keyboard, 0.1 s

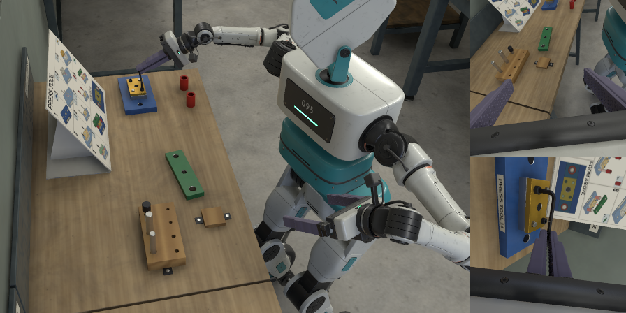R -265 1132 1672, -85 50 -17, -49 -86 -12, 5. L 232 940 855, -53 57 63, 80 8 60, 128. Base. Camera 1220, 4 68 74, 100 -6 0

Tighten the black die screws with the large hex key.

R> d3 e2 x5
